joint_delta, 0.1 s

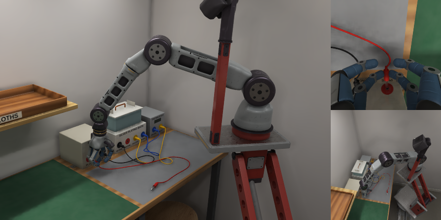R joints -72 67 79 -3 31 -54, 376 626 48, 4 4 -100, -62 78 1, 30, tips 18 -23 131, 18 23 131, -18 13 146, -18 -11 145. Torso joints 581. Base. Camera -1076 689 861, 91 -23 -35, -23 -97 5

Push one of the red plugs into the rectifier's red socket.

R502503490500506498499t500500500i500500500m500484493r500516492 B500500500
